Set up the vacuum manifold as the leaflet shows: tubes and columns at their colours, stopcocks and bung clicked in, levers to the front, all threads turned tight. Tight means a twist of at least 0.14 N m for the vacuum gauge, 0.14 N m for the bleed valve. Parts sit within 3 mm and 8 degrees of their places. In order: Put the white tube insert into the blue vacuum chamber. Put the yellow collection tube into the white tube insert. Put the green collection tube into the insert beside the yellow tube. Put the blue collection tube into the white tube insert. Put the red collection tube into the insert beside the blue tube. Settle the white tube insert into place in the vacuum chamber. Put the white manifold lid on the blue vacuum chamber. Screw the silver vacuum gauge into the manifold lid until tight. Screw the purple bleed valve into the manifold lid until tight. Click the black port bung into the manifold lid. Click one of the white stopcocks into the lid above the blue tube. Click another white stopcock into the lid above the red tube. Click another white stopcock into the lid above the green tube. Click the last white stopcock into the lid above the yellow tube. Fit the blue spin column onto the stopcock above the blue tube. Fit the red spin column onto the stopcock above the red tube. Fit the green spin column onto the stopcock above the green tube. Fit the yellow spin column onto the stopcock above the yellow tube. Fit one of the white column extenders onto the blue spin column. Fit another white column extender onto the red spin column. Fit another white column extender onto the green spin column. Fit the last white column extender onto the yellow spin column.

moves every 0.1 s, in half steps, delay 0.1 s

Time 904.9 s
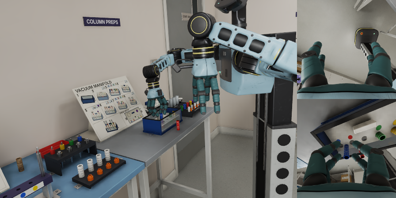C513 R505589537510599486581500558027t519479631i519522631m481522631r481478631e539524610 L540547415500600500503500600112t519566631i519434631m481434631r481566631e604526390

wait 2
R501500501t500506500i500495500m500495500r500505500
R501502501
Rt500506500i500495500m500495500r500505500
Rt500506500i500495500m500495500r500505500
Rt500506500i500495500m500495500r500505500
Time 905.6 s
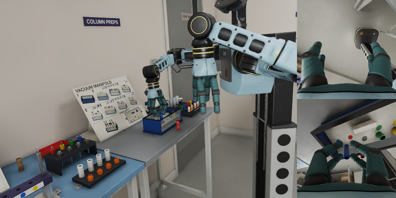C513 R505590537510599486581500558014t519486631i519516631m481516631r481484631e539524610 L540547415500600500503500600112t519566631i519434631m481434631r481566631e604526390

Rt500506500i500495500m500495500r500505500
Rt500506500i500495500m500499500r500501500
Rt500506500i500495500
Ri500495500m500500499r500500499
R501498501500502500500i500495500
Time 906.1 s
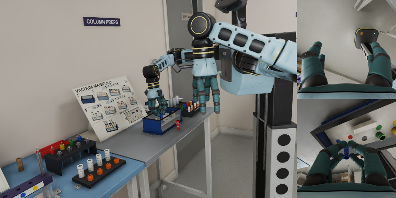C513 R505590537510599486581500558000t519495632i519509631m481515632r481485632e539524610 L540547415500600500503500600112t519566631i519434631m481434631r481566631e604526390

R500492500500512500500t500502499i500498499m500497499r500503499
R500486497500526500500t500505498i500494497m500492498r500508498e501486501
R497486494500546500500i500495497m500493498r500507498
R495490493500560500500t500504498
R494496495500558500500
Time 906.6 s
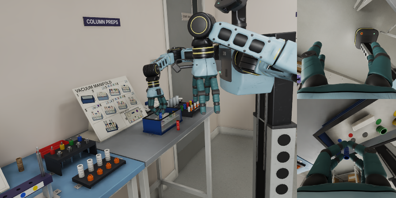C513 R505588536507599484593500538000t519496631i519509631m481514631r481486631e539522610 L540547415500600500503500600112t519566631i519434631m481434631r481566631e604526390

R496498496497546500500i500495498
R499498499497526500500
R500498500
Rt500503499i500496498
hold
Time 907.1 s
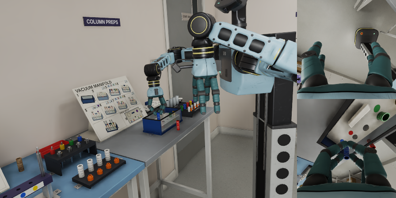C513 R503588535503598482598500518000t519496631i519509631m481514631r481486631e540522611 L540547415500600500503500600112t519566631i519434631m481434631r481566631e604526390

Rt500502499
hold
R501504501
R501510501
R501518501
R501524501
R503530503
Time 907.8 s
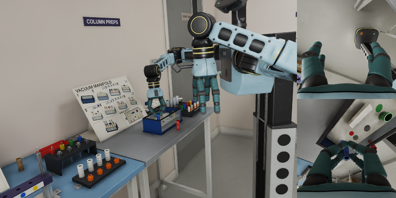C513 R503590535503598482598500518000t519496631i519509631m481514631r481486631e539523610 L540547415500600500503500600112t519566631i519434631m481434631r481566631e604526390

R503534503501500501500
R502534504
R501530501
R501520501
R501508501
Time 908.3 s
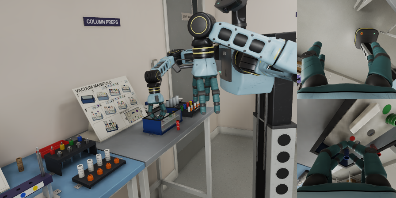C513 R503597535503599483598500518000t519496631i519509631m481514631r481486631e539526609 L540547415500600500503500600112t519566631i519434631m481434631r481566631e604526390

R503502503500500500500
Ri500497498
hold
hold
Rt500500499i500498499m500496498r500505498
R503498500t500493500i500504500m500500499r500501499
